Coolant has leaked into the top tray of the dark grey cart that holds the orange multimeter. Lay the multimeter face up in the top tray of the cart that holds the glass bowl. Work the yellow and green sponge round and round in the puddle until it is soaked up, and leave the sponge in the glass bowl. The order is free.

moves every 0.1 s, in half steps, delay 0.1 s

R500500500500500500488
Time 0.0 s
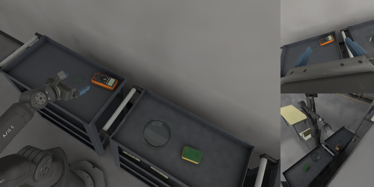C558 R438691383543553573585503448110

R500502502
R500504504500502500500
R502508508498506500500
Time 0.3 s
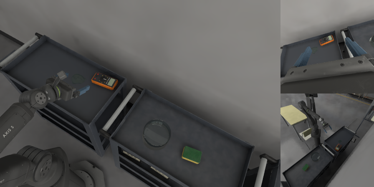C558 R438692383543553573585503448109

R502512514498508500500
R504518520498512502500
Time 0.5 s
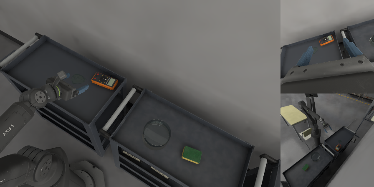C558 R438693384545554571583502445098

R503520522500514502500
R505526526498516502500
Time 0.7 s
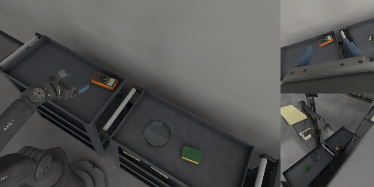C558 R438694386548555569581503442098

R503528530498518502500
R505534538498522502500
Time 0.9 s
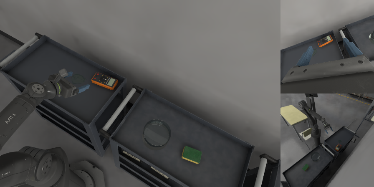C558 R439697389551555566578503437098

R505542546496528502500
R507554556496536502500
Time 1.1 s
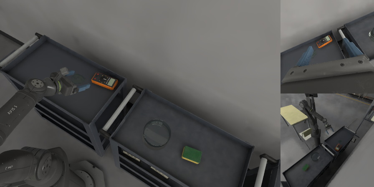C558 R439701393556556561572503431098

R506564568496542504500
R508572574496546506500
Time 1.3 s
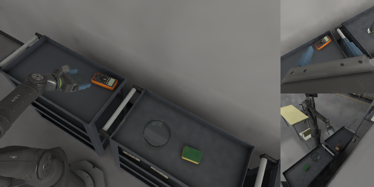C558 R440708401565558549559502419098

R508574578496548506500
R506576580496550506500
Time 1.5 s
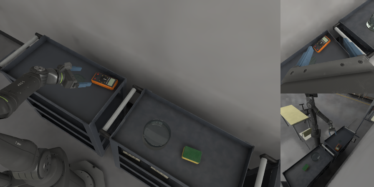C558 R441714407570560539548502412098

R506576578496550508500
R506576578498550508500
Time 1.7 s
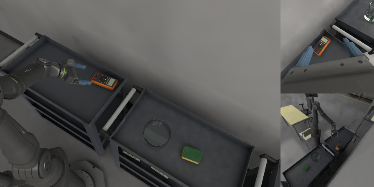C558 R441722415574562525531501405098

R504576580498548508500
R502578578498548508500
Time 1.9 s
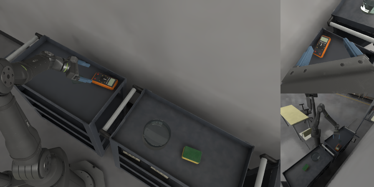C558 R442730423576564511513501401098

R504580576500550508500
R508582570502548508500
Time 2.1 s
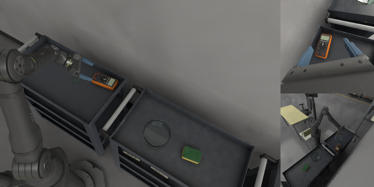C558 R442738431575567497496500400098

R514588562502546508500
R521586545502538506500
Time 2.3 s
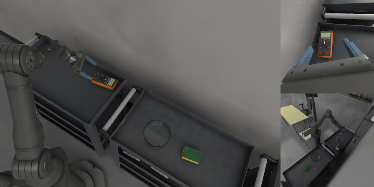C558 R444749440570569482474500403098

R527580527500526504500
R526560511500514502500
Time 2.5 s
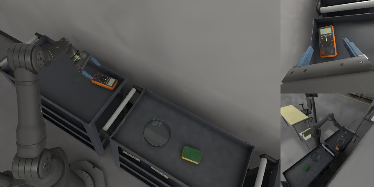C558 R445756443567570476466500406098

R520542502
R510520498502500500500
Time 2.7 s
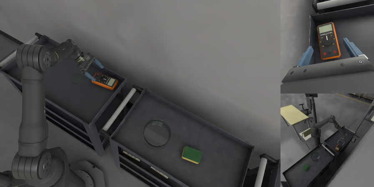C558 R448762444566570472462499408098

hold
hold
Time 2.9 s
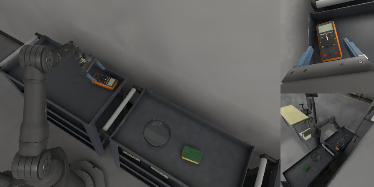C558 R449763443566570473462500408098

R500500500
R504506498
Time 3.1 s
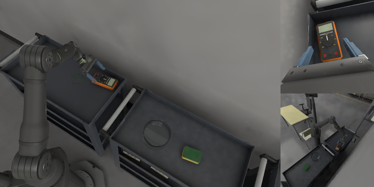C558 R449763443566570473462500408098

R510514496
R516524492
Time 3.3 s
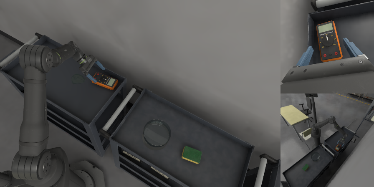C558 R450764443566570473462500407098

R522530489500502500500
R522534489
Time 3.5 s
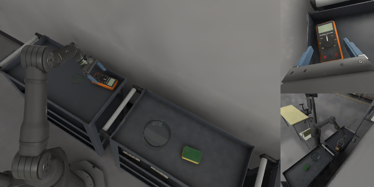C558 R452768442566570473462500408098

R520530491
R516524492
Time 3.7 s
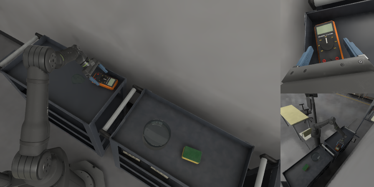C558 R454770441565570473461500408098

R514520494500500500460
R508516496500500500460
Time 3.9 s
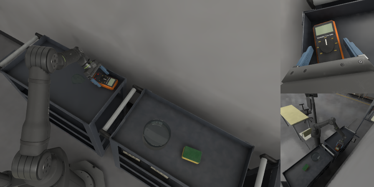C558 R456773440565570472461500408098

R506508498500500500460
hold
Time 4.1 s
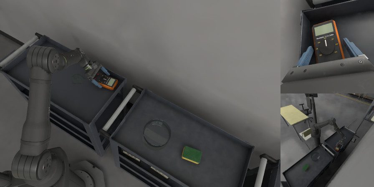C558 R456774440565570472461500408094

R502500500500500500460
R500500500500500500490
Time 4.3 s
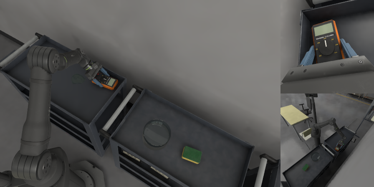C558 R456774440565570473461500408080

R500500500500500500490
R500500500500500500490
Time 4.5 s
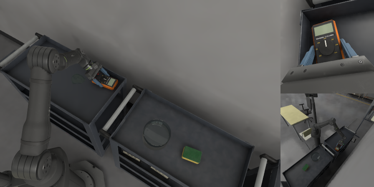C558 R456774440565570473461500408080

hold
hold
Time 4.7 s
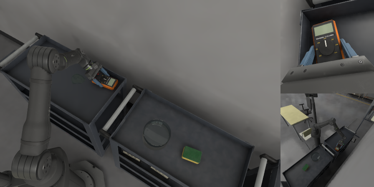C558 R456774440565570472461500408080

hold
hold
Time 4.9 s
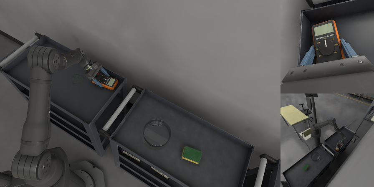C558 R456774440565570472461500408080

R500494500
R500484500
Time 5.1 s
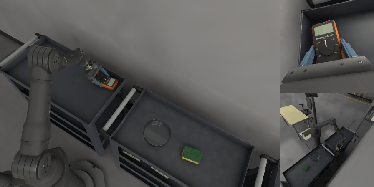C558 R456774440565570472461500408080

R502464498
R506448494
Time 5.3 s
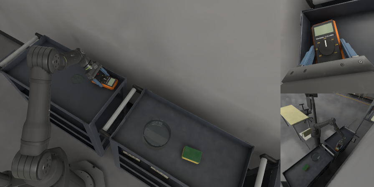C558 R456772440565571473461500408080

R516436488
R526434483
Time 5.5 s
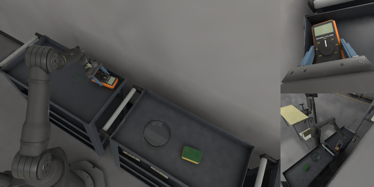C558 R458765439565571473461500408080

R530444481500500500500
R524466485
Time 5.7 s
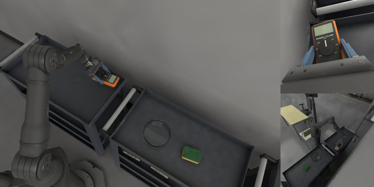C558 R461760437565571473461500408080

R514484490
R506494496
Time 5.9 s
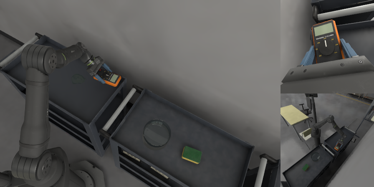C558 R463757436565571473461500408080

R500498500
hold
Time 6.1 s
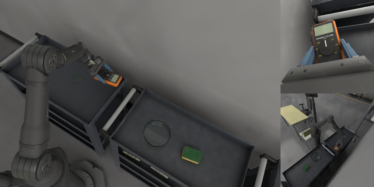C558 R463757435565571473461500408080

R500498500
R514498490
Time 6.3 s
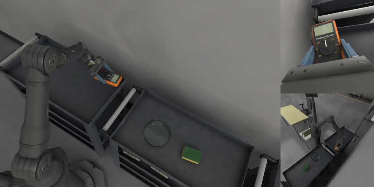C558 R463757435565571473461500408080

R531498479
R557498463
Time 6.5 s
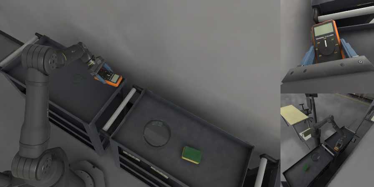C558 R465757434565571473461500408080

R577498450
R590498440
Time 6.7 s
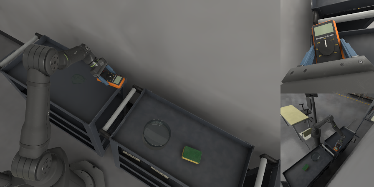C558 R472757430565571473461500408080

R596496434
R598496434
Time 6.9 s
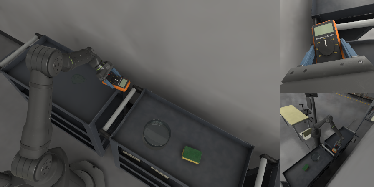C558 R481757424565571473461500408080

R600496434
R598498434
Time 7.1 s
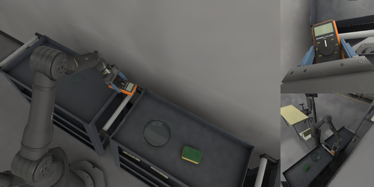C558 R492757417565571473461500408080

R594496436
R598498434
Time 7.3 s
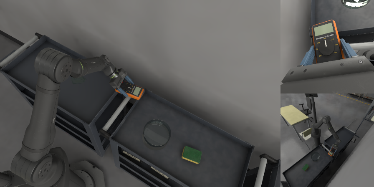C558 R502757410565571473461500408080

R596496438
R598498436
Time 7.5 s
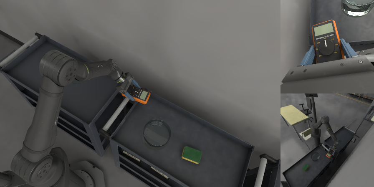C558 R514757402565571473461500408080

R594502436500498498500
R590518440
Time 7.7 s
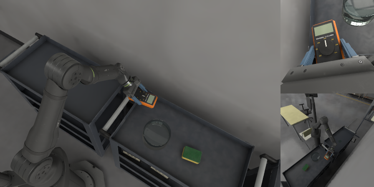C558 R522757397565571473461500408080

R575532450
R559548463
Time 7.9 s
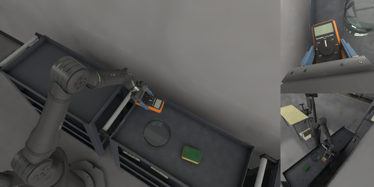C558 R531759391565571473462500407080

R539556475
R518556488
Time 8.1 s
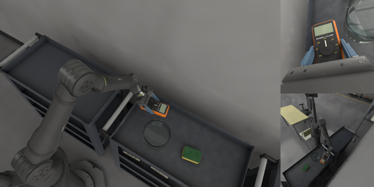C558 R537764387565571473462500408080

R506548494
R500532500
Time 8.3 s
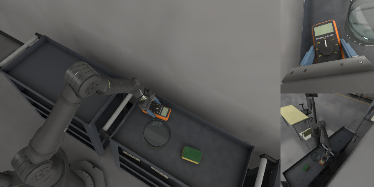C558 R538770386566571473462500407080

R502522500500500500522
hold
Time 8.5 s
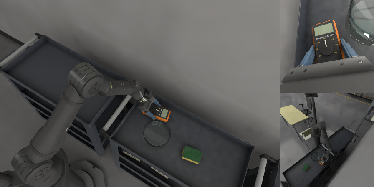C558 R538774386566571473462500407080

R500502500
hold
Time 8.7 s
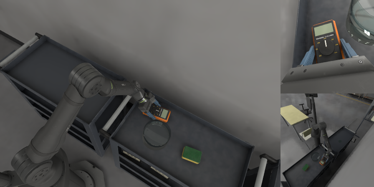C558 R539774386566570473462500407080

hold
hold
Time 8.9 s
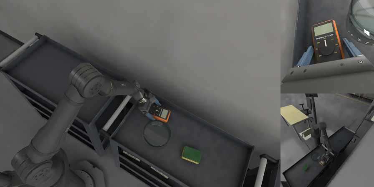C558 R538774386566570473462500407102

hold
hold
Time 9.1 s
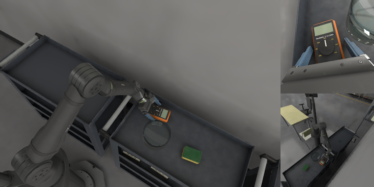C558 R538774386566570473462500407102

R498490502
R494476502
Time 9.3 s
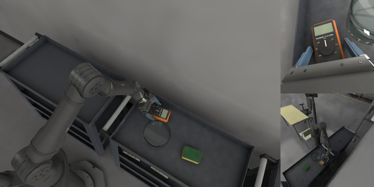C558 R538774386566570473462500407102

R488452504
R486434504500500500490
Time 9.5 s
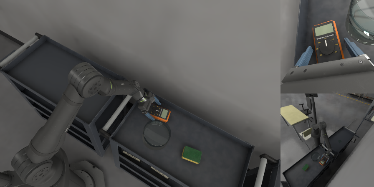C558 R538771386566570473462500407102

R486414500
R492404488500500502500
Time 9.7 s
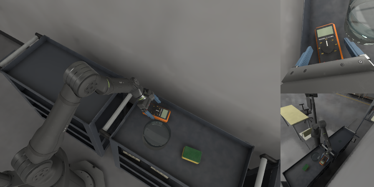C558 R536763387566570473462500407102

R509414466
R525430445500500502500
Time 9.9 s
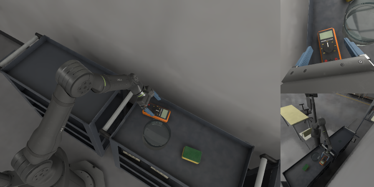C558 R536753385565571474462500407092

R542454427500498502500
R554472417
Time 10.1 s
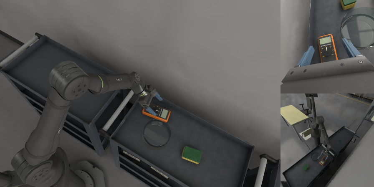C558 R539747379565571474463500407092

R560488411
R560494411
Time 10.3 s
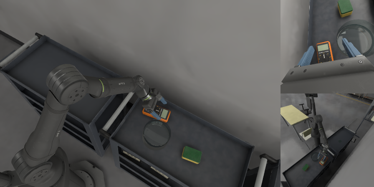C558 R546745367565572474463500407092

R564496408500498502500
R562498410
